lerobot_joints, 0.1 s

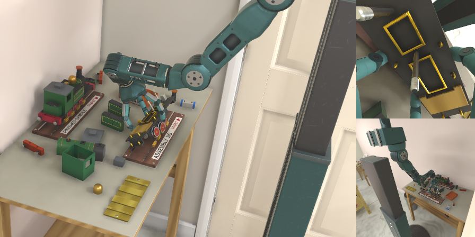R joints 1 24 64 -38 -101 -126, 411 -73 61, -54 -1 -84, -31 93 19, 95, tips 0 -51 152, 51 30 152, -50 29 153. Torso joints 833. Base. Camera 40 1400 1013, 15 -84 -52, -96 -25 12
{"j1.pos": 0.6, "j2.pos": 24.3, "j3.pos": 64.1, "j4.pos": -38.4, "j5.pos": -100.9, "j6.pos": -126.4, "grip.pos": 64, "thumb_x.pos": 0.0, "thumb_y.pos": -50.7, "thumb_z.pos": 152.2, "index_x.pos": 51.3, "index_y.pos": 29.6, "index_z.pos": 152.2, "middle_x.pos": -49.8, "middle_y.pos": 28.8, "middle_z.pos": 153.3, "t1.pos": 832.7, "forward.pos": 0.0, "left.pos": 0.0, "turn_left.pos": 0.0}

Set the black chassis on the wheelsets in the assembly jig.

{"j1.pos": 0.6, "j2.pos": 18.4, "j3.pos": 77.5, "j4.pos": -37.8, "j5.pos": -100.7, "j6.pos": -128.1, "grip.pos": 54, "thumb_x.pos": 0.0, "thumb_y.pos": -37.5, "thumb_z.pos": 150.6, "index_x.pos": 28.7, "index_y.pos": 16.7, "index_z.pos": 150.1, "middle_x.pos": -38.8, "middle_y.pos": 22.5, "middle_z.pos": 153.2, "t1.pos": 832.8, "forward.pos": 0.2, "left.pos": 0.0, "turn_left.pos": 0.0}
